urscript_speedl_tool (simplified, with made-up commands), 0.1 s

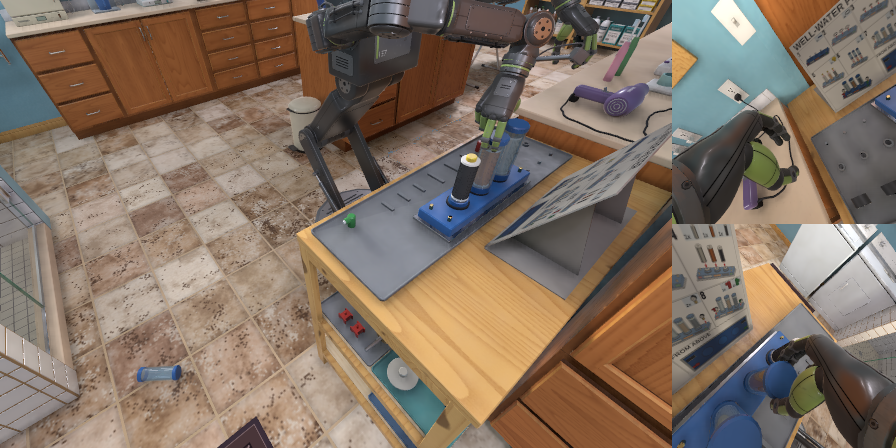R 369 396 679, 12 99 12, -62 17 -77, 50, tips 9 10 124, 25 74 126, 6 75 125, -10 43 56, -22 41 51. L 666 331 992, 2 100 -3, -62 4 79, 41, tips 15 -19 124, 23 -74 126, 6 -75 126, -10 -40 66, -22 -39 60. Base. Camera 1379, -2 70 71, 100 3 0

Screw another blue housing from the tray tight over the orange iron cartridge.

right: speedl(in_tool([0.004, 0.000, -0.001, 0.01, 0.01, 0.04]), a=5)
right: rq_move(116)
right: set_thumb([-0.022, -0.054, 0.000])
right: set_index([0.005, 0.031, 0.005])
right: set_middle([-0.001, 0.031, 0.005])
right: set_ring([0.000, 0.000, 0.000])
right: set_little([0.000, 0.000, 0.000])
left: speedl(in_tool([0.000, 0.000, 0.000, 0.00, 0.00, 0.00]), a=5)
left: rq_move(147)
left: set_thumb([0.000, 0.000, 0.000])
left: set_index([0.000, 0.000, 0.000])
left: set_middle([0.000, 0.000, 0.000])
left: set_ring([0.000, 0.000, 0.000])
left: set_little([0.000, 0.000, 0.000])
set_base([0.000, 0.000, 0.00])
